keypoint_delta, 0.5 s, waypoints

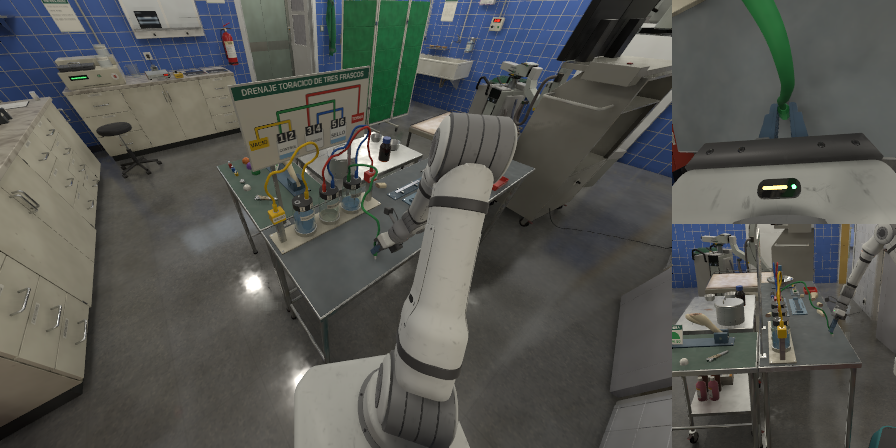R 153 664 551, -42 89 20, 80 26 54, 14. Base. Camera 700, 0 69 72, 100 0 0

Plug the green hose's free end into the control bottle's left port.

R485428498505495529481485517 B500500500
